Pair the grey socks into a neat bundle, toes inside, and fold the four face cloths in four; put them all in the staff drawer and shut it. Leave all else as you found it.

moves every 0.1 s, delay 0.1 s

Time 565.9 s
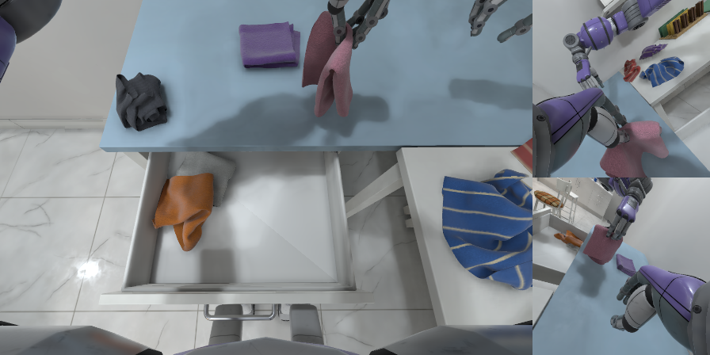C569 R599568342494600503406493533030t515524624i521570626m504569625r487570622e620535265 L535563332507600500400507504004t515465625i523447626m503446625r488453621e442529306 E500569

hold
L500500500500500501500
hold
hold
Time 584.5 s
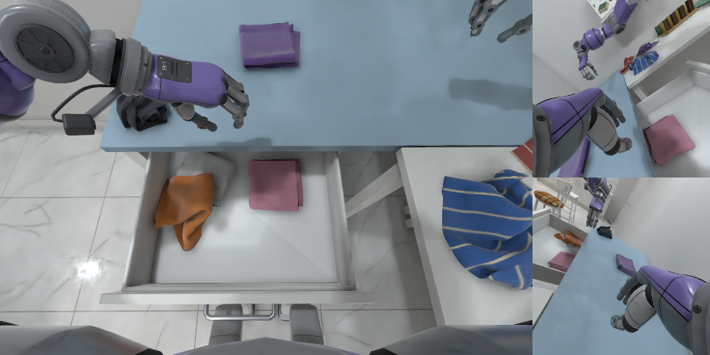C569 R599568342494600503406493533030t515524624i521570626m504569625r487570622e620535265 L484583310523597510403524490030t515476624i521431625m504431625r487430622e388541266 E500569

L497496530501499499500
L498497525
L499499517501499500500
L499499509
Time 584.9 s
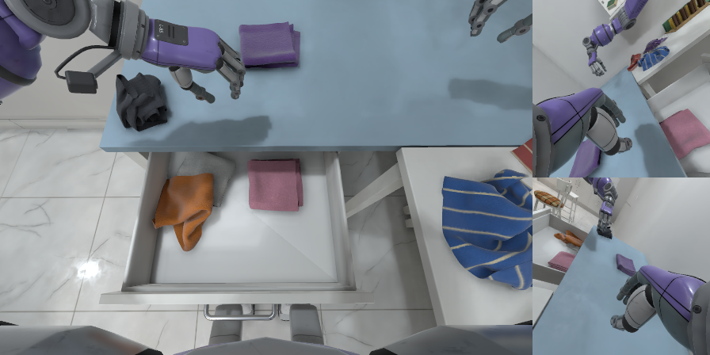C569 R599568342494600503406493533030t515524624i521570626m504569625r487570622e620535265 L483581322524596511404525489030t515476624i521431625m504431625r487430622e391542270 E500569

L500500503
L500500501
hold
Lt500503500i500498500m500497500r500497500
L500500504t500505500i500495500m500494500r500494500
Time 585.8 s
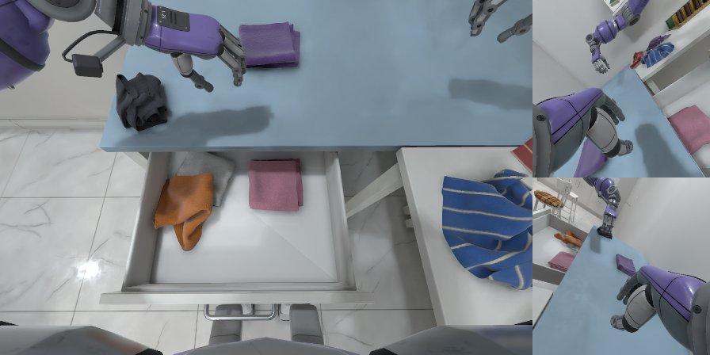C569 R599568342494600503406493533030t515524624i521570626m504569625r487570622e620535265 L483581329524596512404525488040t515481624i521426625m504425625r487425622e394543274 E500569

L502503532
L503503534
L503503533
L503503533
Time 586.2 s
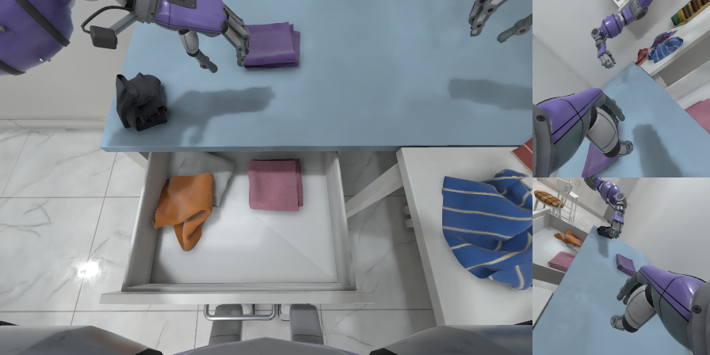C569 R599568342494600503406493533030t515524624i521570626m504569625r487570622e620535265 L484583343525596512404526488041t515481624i521426625m504425625r487425622e402546282 E500569

L503504533501500499500
L504505531
L505506530
L505506530
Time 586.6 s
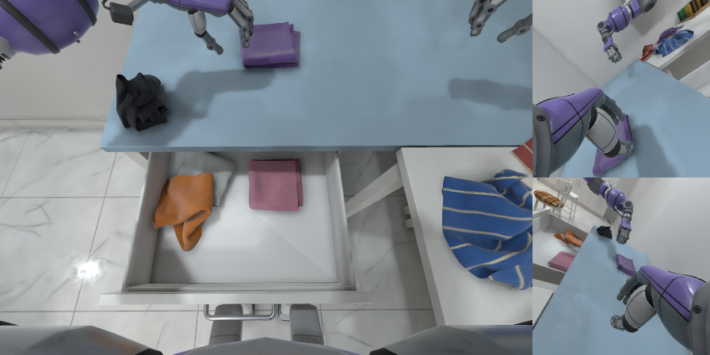C569 R599568342494600503406493533030t515524624i521570626m504569625r487570622e620535265 L485585357526596512404527489041t515481624i521426625m504425625r487425622e413547290 E500569

L505507530
L506509529
L506512528
L506514525
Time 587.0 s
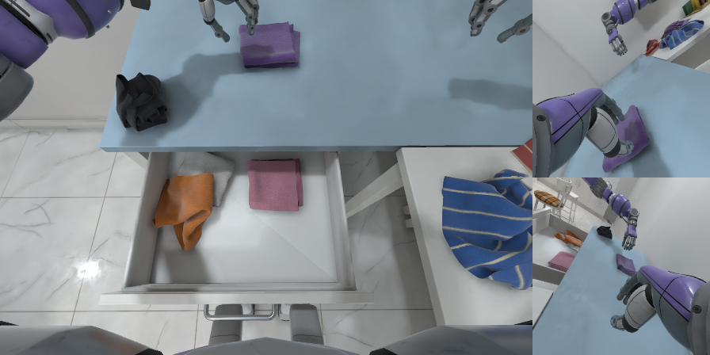C569 R599568342494600503406493533030t515524624i521570626m504569625r487570622e620535265 L488588370526596512404527489041t515481624i521426625m504425625r487425622e426547298 E500569

L506515522
L505512517
L504509512500499500500
hold
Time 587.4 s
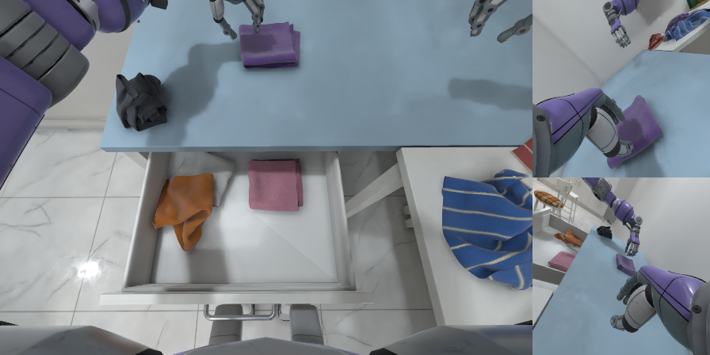C569 R599568342494600503406493533030t515524624i521570626m504569625r487570622e620535265 L490594378526596512405527489041t515481624i521426625m504425625r487425622e441546303 E500569

L500502502
hold
hold
L500505499
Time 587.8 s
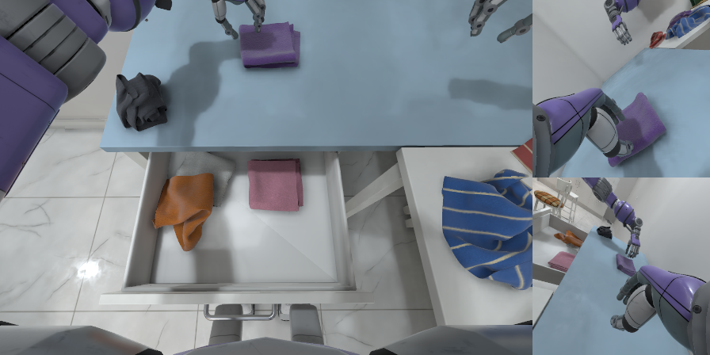C569 R599568342494600503406493533030t515524624i521570626m504569625r487570622e620535265 L490594379526596512405528488041t515481624i521426625m504425625r487425622e442546303 E500569

L499510499
L499512499
L500510499500500501500
L500507499
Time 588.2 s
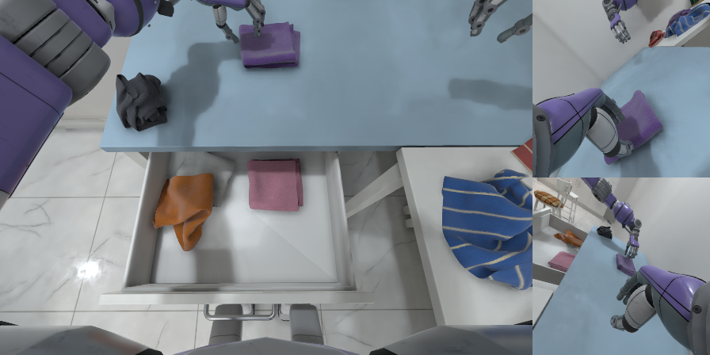C569 R599568342494600503406493533030t515524624i521570626m504569625r487570622e620535265 L490598379526596512405527488041t515481624i521426625m504425625r487425622e443547303 E500569

hold
hold
hold
L499501500
L499503500
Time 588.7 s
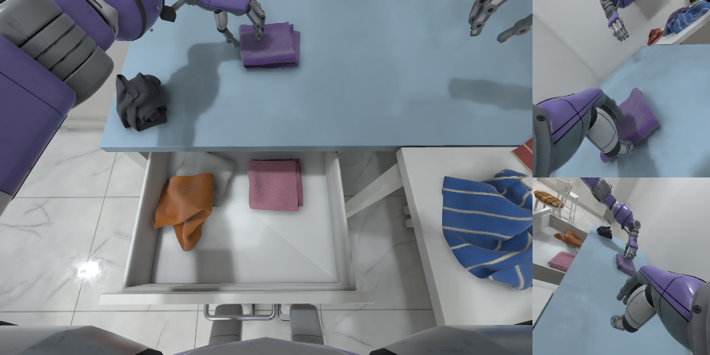C569 R599568342494600503406493533030t515524624i521570626m504569625r487570622e620535265 L490600379525596512404526488041t515481624i521426625m504425625r487425622e443548302 E500569

L500505500
L500506500
L500506500
L500506500
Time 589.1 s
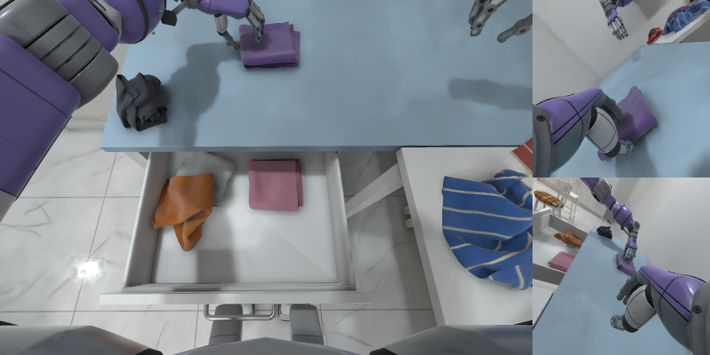C569 R599568342494600503406493533030t515524624i521570626m504569625r487570622e620535265 L490602379525596512404527488041t515481624i521426625m504425625r487425622e445548303 E500569

L500506500
L500506500
L500506500
L500505500
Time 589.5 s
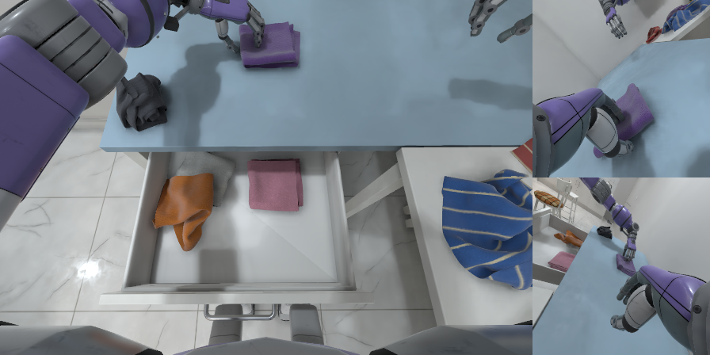C569 R599568342494600503406493533030t515524624i521570626m504569625r487570622e620535265 L490604379525596512404527488040t515481624i521426625m504425625r487425622e447548303 E500569

L500500500
hold
Li501499500
hold
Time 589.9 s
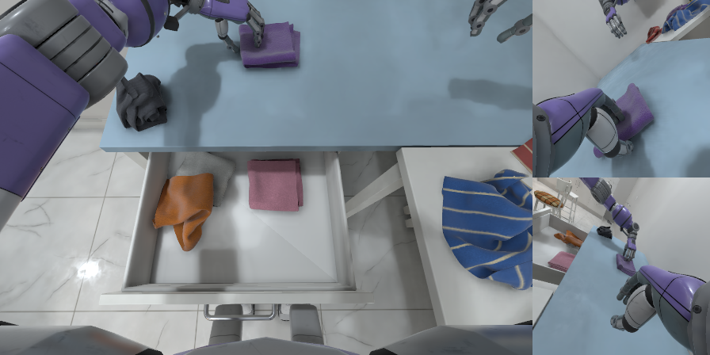C569 R599568342494600503406493533030t515524624i521570626m504569625r487570622e620535265 L489604379525596512404526488041t515481624i521425625m504425625r487425622e447548303 E500569

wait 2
Lt500497500i500504500m500503500r500504500
Lt500496500i500505500m500504500r500505500
Lt500496500i500505500r500505500
Lt500496500i500505500m500504500r500505500
L501502501i500505500m500504500r500505500
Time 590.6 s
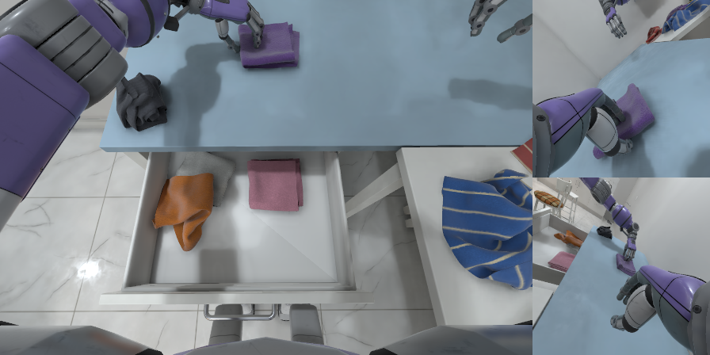C569 R599568342494600503406493533030t515524624i521570626m504569625r487570622e620535265 L489604379525596512404527488034t515477624i521429625m504428625r487430622e447548303 E500569

L501503501t500497501i500506500m500504501r500505500
L501503500t500497500i500506499m500504500r500505500
L500504500t500496500i500506500m500505500r500505500
Lt500495500i500506500m500505500r500505500
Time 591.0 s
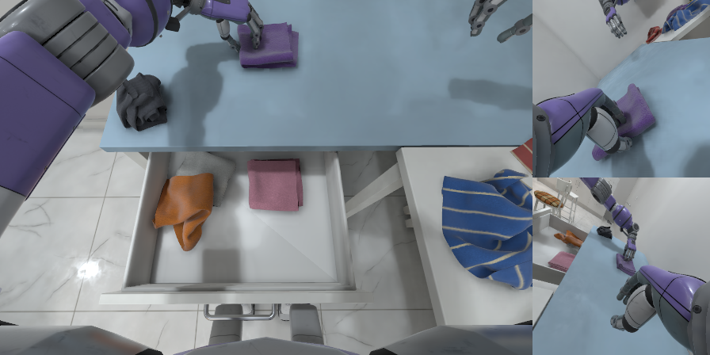C569 R599568342494600503406493533030t515524624i521570626m504569625r487570622e620535265 L490604379525596512404527488025t515474624i521434625m504433625r487436622e449547303 E500569

Li500506500m500505500r500505500
L499504500500500500500t500496500i500508499m500505500r500505500
L499504500t500495500i500508499m500506500r500505500
Lt500494500i499503499m500506500r500506500
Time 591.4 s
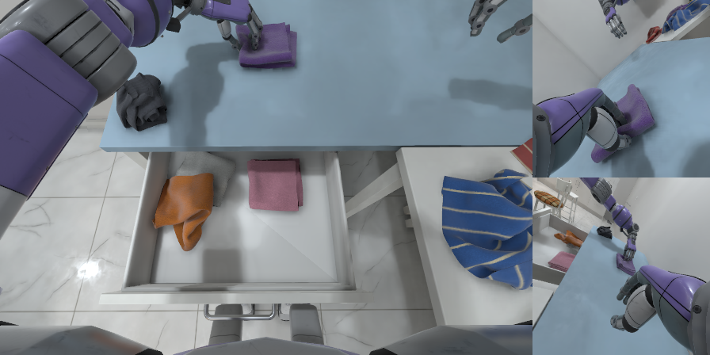C569 R599568342494600503406493533030t515524624i521570626m504569625r487570622e620535265 L490604379526596513405527488017t515470625i522438626m504438626r487442622e451547304 E500569

Lt500494500m500506500r500506500
L499505500t500492499m500507499r500506500
Lt501493499m500503499r500506499
Lt502487496i500509497m500505497r500501499
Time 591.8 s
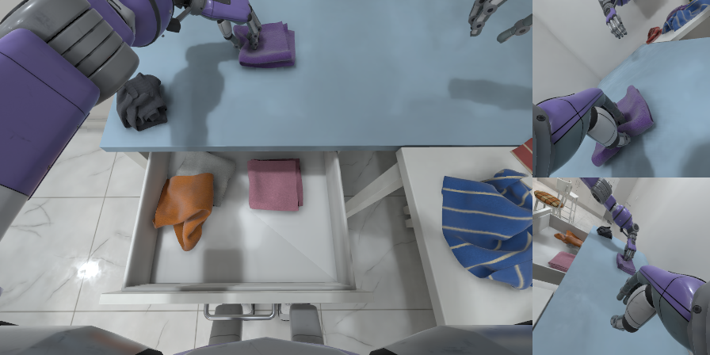C569 R599568342494600503406493533030t515524624i521570626m504569625r487570622e620535265 L490604379526596513405528489013t514467625i521438626m504441627r487448622e451547304 E500569

Lt503476491i500516495m501509496
L498504500t505466484i499521492m501512494
Li499521492
L498505499
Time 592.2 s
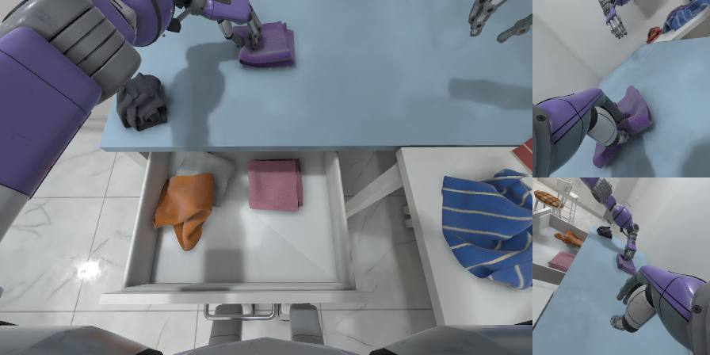C569 R599568342494600503406493533030t515524624i521570626m504569625r487570622e620535265 L490604379526596513405528489007t514463624i521441625m504442626r487448622e452547304 E500569

hold
L499505499
Lm500512495
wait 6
L499504499
hold
hold
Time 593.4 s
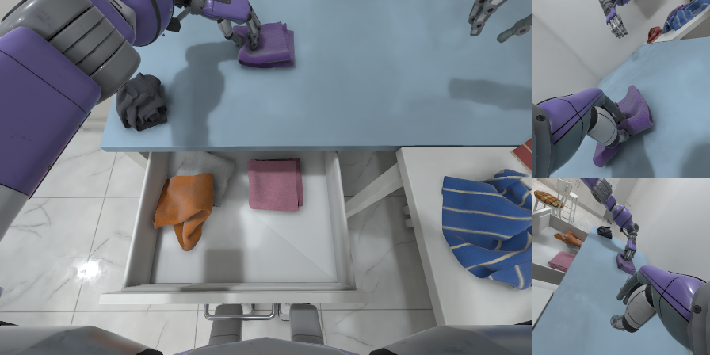C569 R599568342494600503406493533030t515524624i521570626m504569625r487570622e620535265 L490604379526596513405527488006t515463624i523441625m504442626r487447622e451547304 E500569

L499501499
L500497498499501502500
L501492498499501503500
L503487498t504468485r501502500
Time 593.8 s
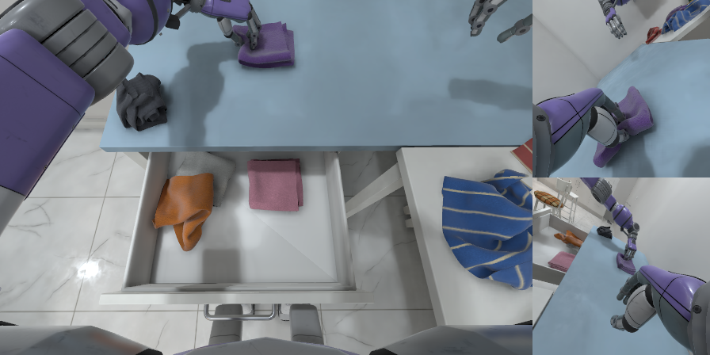C569 R599568342494600503406493533030t515524624i521570626m504569625r487570622e620535265 L490602379524596512404525489006t515463624i523442625m504442626r487447622e448547303 E500569

L504482497500501503500m501512495
L506479497499501503500
L507479497499501503500
L508480497498501503500
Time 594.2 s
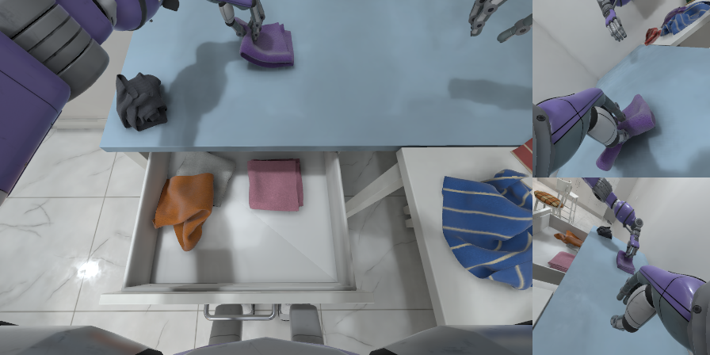C569 R599568342494600503406493533030t515524624i521570626m504569625r487570622e620535265 L493594377520598510403521490005t515463624i524442625m504443626r488448622e442545303 E500569

L509480497498501503500
L510480496499501504500
L510480495499501503500
L510480494498501502500
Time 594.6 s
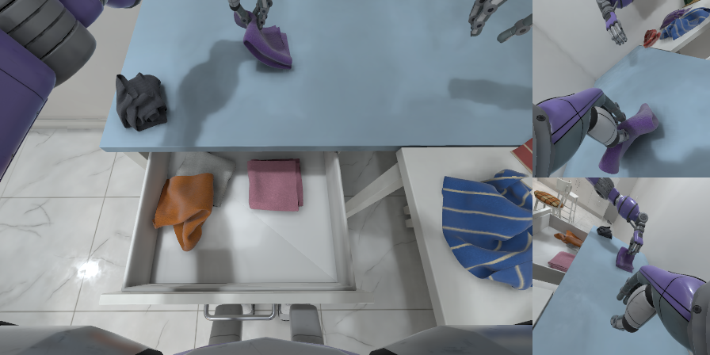C569 R599568342494600503406493533030t515524624i521570626m504569625r487570622e620535265 L496586376515599508402515491005t515463624i524442625m504443626r488448622e441540304 E500569

L510481493498501502500
L510481492498501502500
L510481491498502502500
L510484490498502502500i496518492
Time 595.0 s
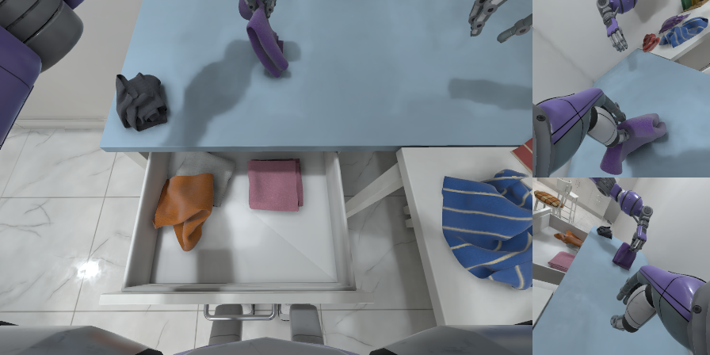C569 R599568342494600503406493533030t515524624i521570626m504569625r487570622e620535265 L501577372512599505401512492005t515463624i524443625m504443626r488448622e441535305 E500569

L511486489499501502500
L511488489499501502500
L511488488499502501500i500519492
L511489487499502501500
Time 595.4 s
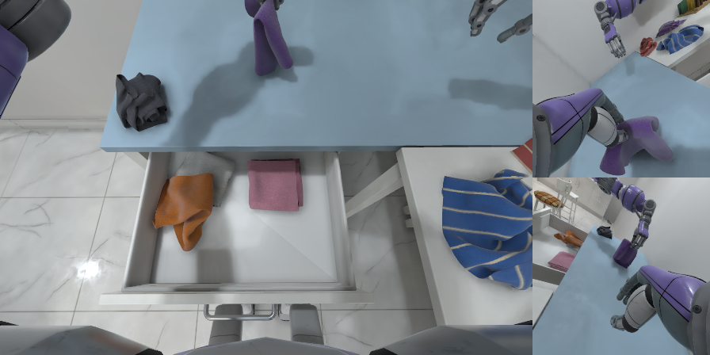C569 R599568342494600503406493533030t515524624i521570626m504569625r487570622e620535265 L506572367509600503401509494005t513463624i519442625m504443626r488449622e440533305 E500569

L510490486499501501500
L511490484499502501500
L511491483
L511492483498501500500
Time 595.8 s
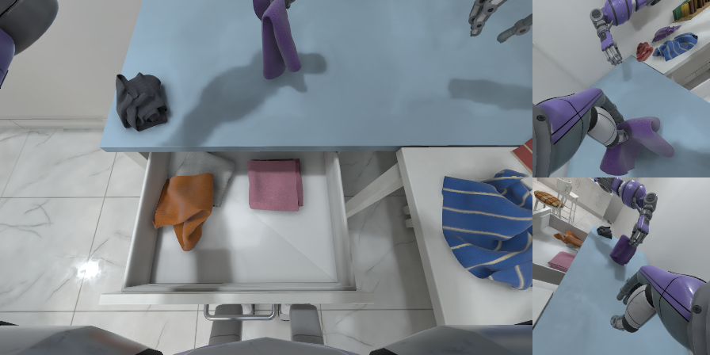C569 R599568342494600503406493533030t515524624i521570626m504569625r487570622e620535265 L510568361508600502400508496005t513463624i519442625m504443626r488449622e438531305 E500569

L511493482498502500500
L512494481499502501500
L511495482
L509496484499501500500
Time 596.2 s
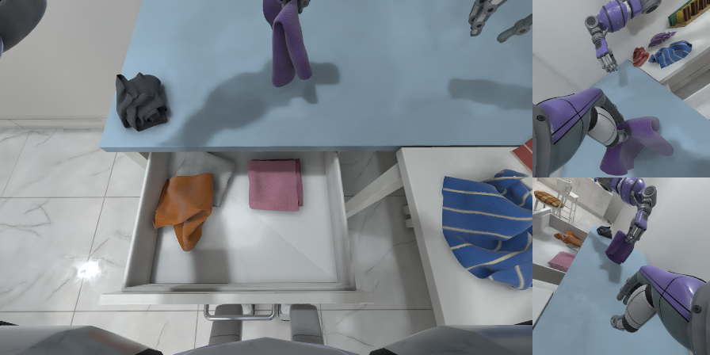C569 R599568342494600503406493533030t515524624i521570626m504569625r487570622e620535265 L515565353507600501400507498005t513463624i519442625m504443626r488449622e436530304 E500569

L506498488499501500500
L504500492
L502500496
L501500498
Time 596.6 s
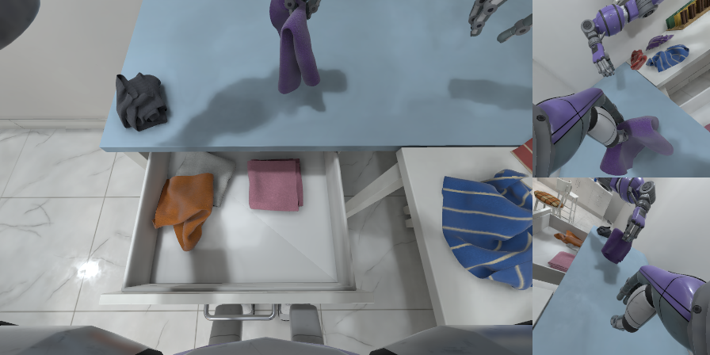C569 R599568342494600503406493533030t515524624i521570626m504569625r487570622e620535265 L517564349507600500400507499005t513463624i519442625m504443626r488449622e435530304 E500569

hold
hold
hold
hold
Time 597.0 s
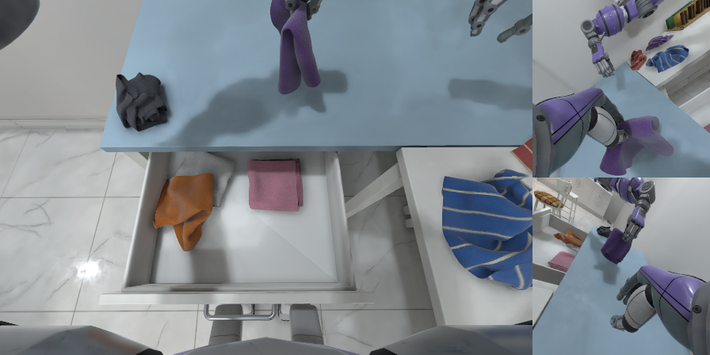C569 R599568342494600503406493533030t515524624i521570626m504569625r487570622e620535265 L517564349507600500400507499005t513463624i519442625m504443626r488449622e435530304 E500569

hold
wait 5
Le502502501
Le504512500
Le506517500
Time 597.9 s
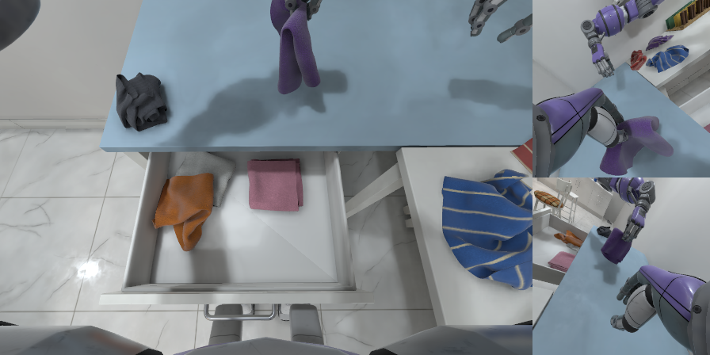C569 R599568342494600503406493533030t515524624i521570626m504569625r487570622e620535265 L517564349507600500400507499005t513463624i519442625m504443626r488449622e436532304 E500569

L500500500500500501500e508518500
L501500499e508515500
L503499496e504510499
L505498491
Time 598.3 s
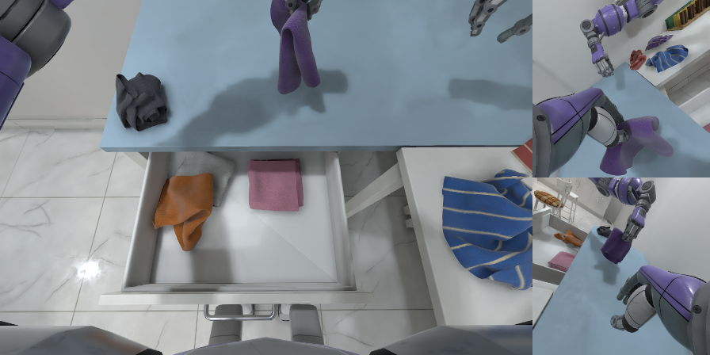C569 R599568342494600503406493533030t515524624i521570626m504569625r487570622e620535265 L518564348506600499400506499005t513463624i519442625m504443626r488449622e439538304 E500569

L509499484500501500500
L513498479500501499500
L515498475
L516498473
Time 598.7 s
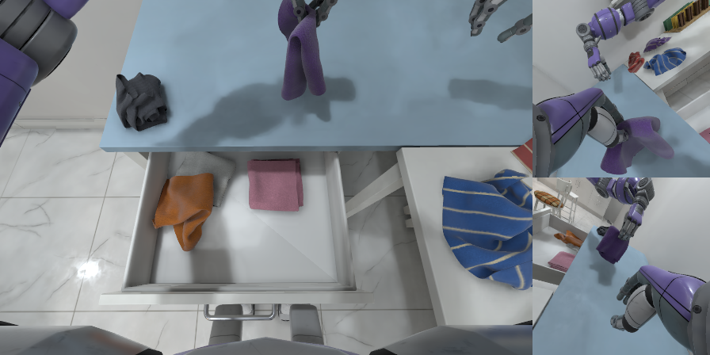C569 R599568342494600503406493533030t515524624i521570626m504569625r487570622e620535265 L522563341507600500400507500005t513463624i519442625m504443626r488449622e438539303 E500569

L516498472500501500500
L517498471
L517499470499501499500
L516500470499501499500
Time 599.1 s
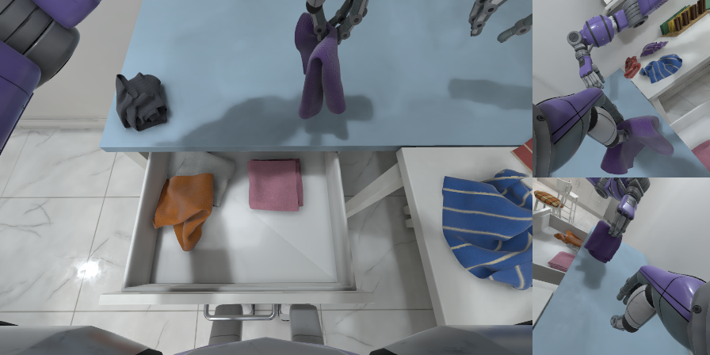C569 R599568342494600503406493533030t515524624i521570626m504569625r487570622e620535265 L529563328507600500400507501005t513463624i519442625m504443626r488449622e439540303 E500569

L515500471500501499500
L516499470500501499500
L517499470500502499500e519523497
L516500470e544560486
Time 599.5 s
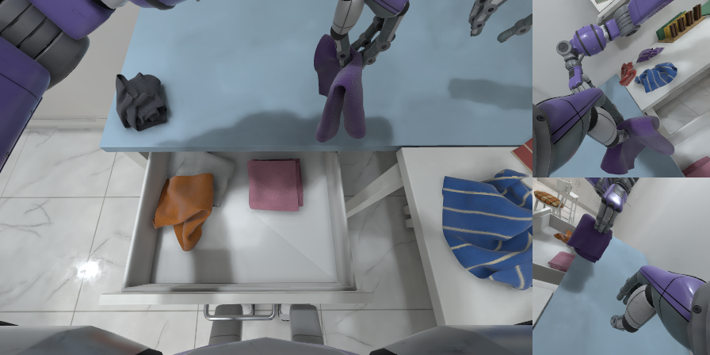C569 R599568342494600503406493533030t515524624i521570626m504569625r487570622e620535265 L536563316508600500400508503005t514463624i519442625m504443626r488449622e443545303 E500569

L515501471e557570476
L514501471e555555472
L515501470500500500500e549537472
L515502470500501500500e543529472
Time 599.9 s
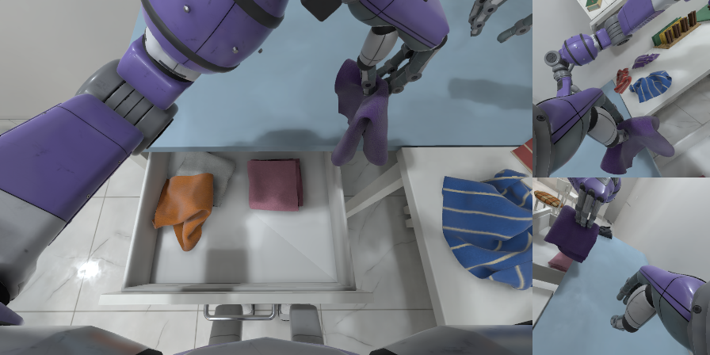C569 R599568342494600503406493533030t515524624i521570626m504569625r487570622e620535265 L543563303509600499400509504005t514463624i519442625m504443626r488449622e465569292 E500569

L515503469e539523472
L515503469500501500500e534518473
L514504469e529516474
L514505469500501500500e525514474
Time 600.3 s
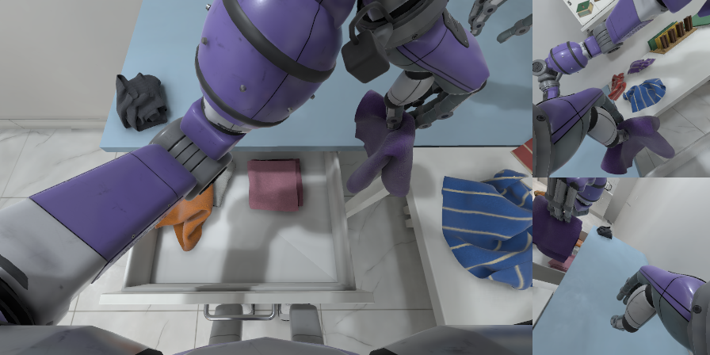C569 R599568342494600503406493533030t515524624i521570626m504569625r487570622e620535265 L550564289510600499401510505005t514463624i519442625m504443626r488449622e480578280 E500569

L513506469e521512474
L512506471500501500500e517511475
L511508472e514511475
L510510473e510511476
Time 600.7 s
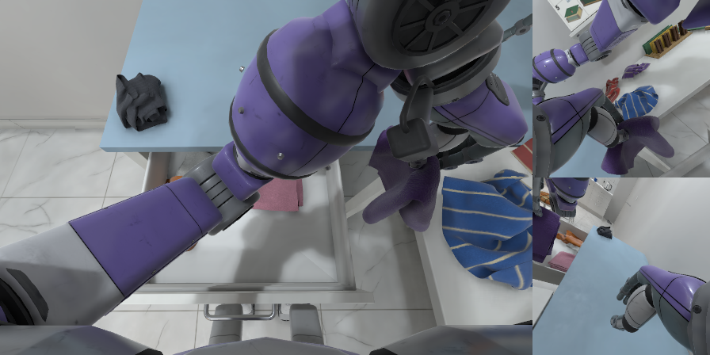C569 R599568342494600503406493533030t515524624i521570626m504569625r487570622e620535265 L555567276510600499401510506005t514463624i519442625m504443626r488449622e488583269 E500569

L509515475e503513478
L508519476e498514479
L506521479e494514481
L505519483e493512484
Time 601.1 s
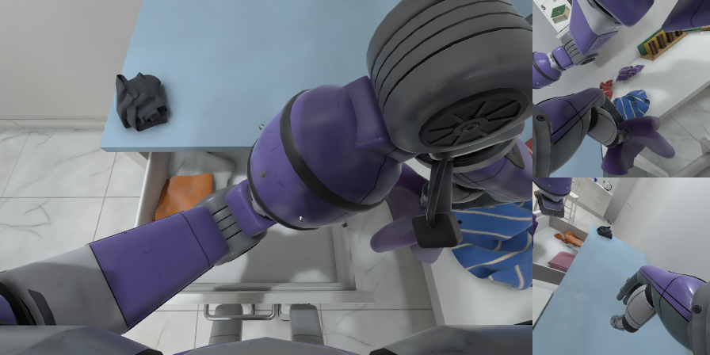C569 R599568342494600503406493533030t515524624i521570626m504569625r487570622e620535265 L559574266510600499401510506005t514463624i519442625m504443626r488449622e488588260 E500569

L504515488
L503511491
L501506496
hold
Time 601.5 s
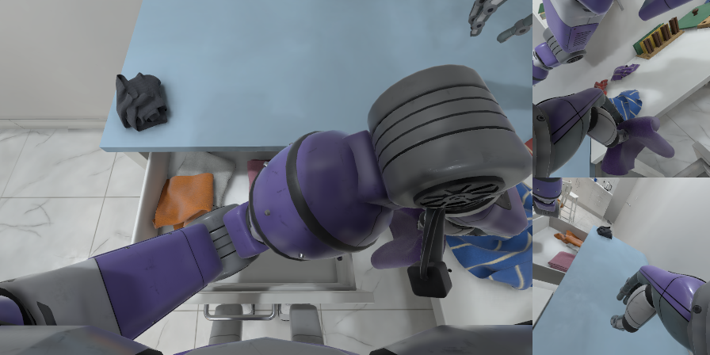C569 R599568342494600503406493533030t515524624i521570626m504569625r487570622e620535265 L560580261509600499401510507005t514463624i519442625m504443626r488449622e486591257 E500569

hold
hold
hold
hold
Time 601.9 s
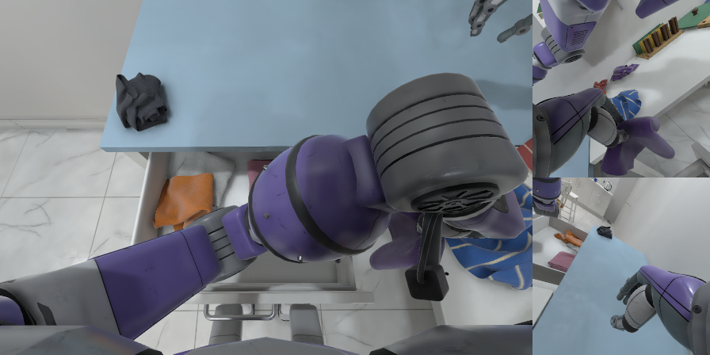C569 R599568342494600503406493533030t515524624i521570626m504569625r487570622e620535265 L560580261510600499401510507005t514463624i519442625m504443626r488449622e486591257 E500569

hold
hold
hold
hold
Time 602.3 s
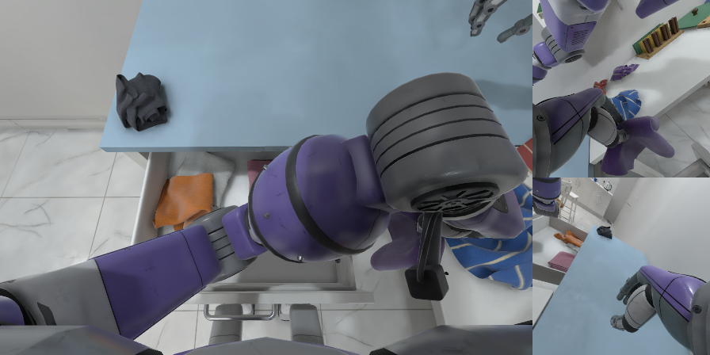C569 R599568342494600503406493533030t515524624i521570626m504569625r487570622e620535265 L560580261510600499401510507005t514463624i519442625m504443626r488449622e486591257 E500569

hold
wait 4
L500503500
L500506500
L500511500e491504501
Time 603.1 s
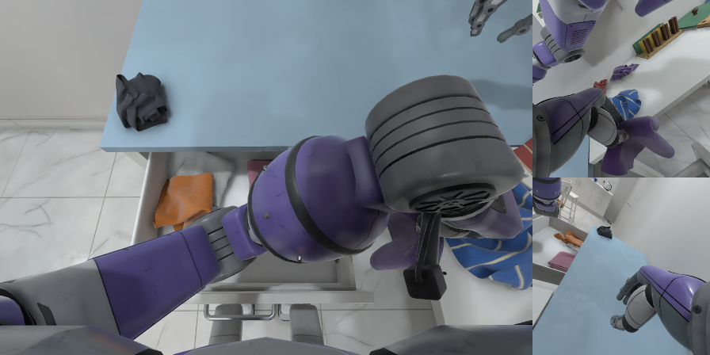C569 R599568342494600503406493533030t515524624i521570626m504569625r487570622e620535265 L560582261510600499401510507005t514463624i519442625m504443626r488449622e485592256 E500569

L501514500500501499500e487504503
L501516500e485505503
L501518500e485505502
L501520500e485505502
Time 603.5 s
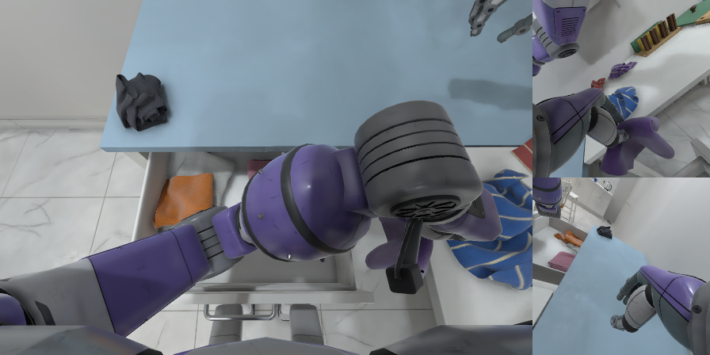C569 R599568342494600503406493533030t515524624i521570626m504569625r487570622e620535265 L561588261510599499401510508005t514463624i519442625m504443626r488449622e479593258 E500569

L500520501e485504502
L500519500e485503502
L500519500e485503502
L499519500500500499500e485503502
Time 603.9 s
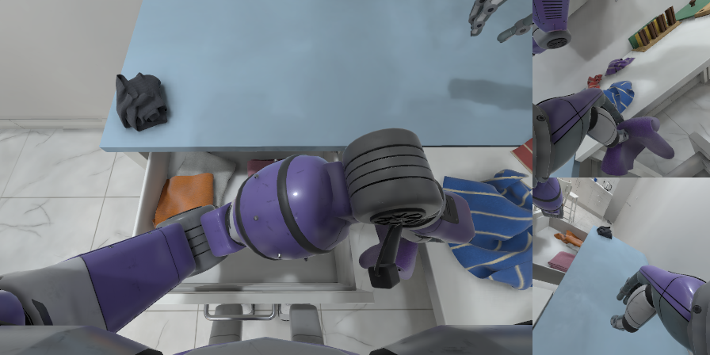C569 R599568342494600503406493533030t515524624i521570626m504569625r487570622e620535265 L561597261510599499401510507005t514463624i519442625m504443626r488449622e473595259 E500569

L498519500e485504500
L496518500499500499500e485504497
L494518500
L492516500499499499500
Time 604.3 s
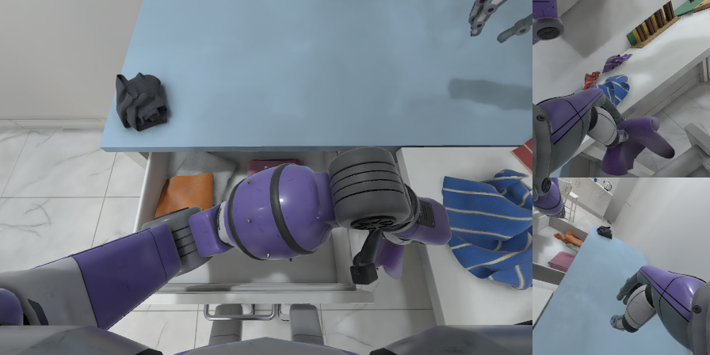C569 R599568342494600503406493533030t515524624i521570626m504569625r487570622e620535265 L559605261512599498401512507005t514463624i519442625m504443626r488449622e467597258 E500569

L493514500
L494511500
L496507499
hold
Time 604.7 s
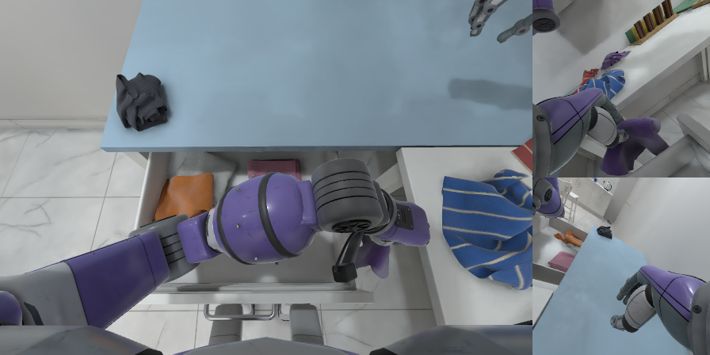C569 R599568342494600503406493533030t515524624i521570626m504569625r487570622e620535265 L557610261512599498401513507005t514463624i519442625m504443626r488449622e462598255 E500569

L500501500
hold
hold
hold
